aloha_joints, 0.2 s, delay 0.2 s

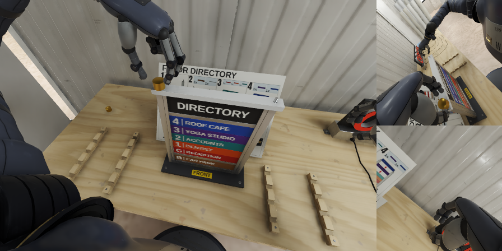R joints 103 76 -96 132 45 -57 57, 526 -267 234, 41 -3 -91, 90 20 39, 24, tips 15 27 124, 24 66 125, 7 67 125, -10 40 67, -21 39 59. L joints 115 68 -72 118 131 -84 -14, 349 196 373, 0 0 -100, -23 97 0, 36, tips 14 -21 124, 23 -72 126, 6 -72 126, -10 -40 66, -21 -39 59. Torso joints 575. Base. Head 23 50. Camera 121 30 543, 59 25 -76, 39 -92 0
[2.012, 1.182, -1.252, 2.061, 2.292, -1.470, -0.238, 0.38, 0.014, -0.021, 0.124, 0.023, -0.072, 0.126, 0.006, -0.072, 0.126, -0.010, -0.040, 0.066, -0.021, -0.039, 0.059, 1.802, 1.331, -1.683, 2.308, 0.779, -1.000, 1.000, 0.25, 0.015, 0.027, 0.124, 0.024, 0.066, 0.125, 0.007, 0.067, 0.125, -0.010, 0.040, 0.067, -0.021, 0.039, 0.059, 0.575, 0.000, 0.000, 0.000, 0.402, 0.868]

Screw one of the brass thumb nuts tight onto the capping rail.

[2.076, 1.210, -1.258, 2.143, 2.154, -1.444, 0.098, 0.37, 0.015, -0.021, 0.124, 0.023, -0.072, 0.126, 0.006, -0.072, 0.126, -0.010, -0.040, 0.066, -0.021, -0.039, 0.059, 1.802, 1.331, -1.683, 2.307, 0.779, -1.000, 1.000, 0.25, 0.015, 0.027, 0.124, 0.024, 0.066, 0.125, 0.007, 0.067, 0.125, -0.010, 0.039, 0.066, -0.021, 0.039, 0.059, 0.575, 0.000, 0.000, 0.000, 0.401, 0.868]
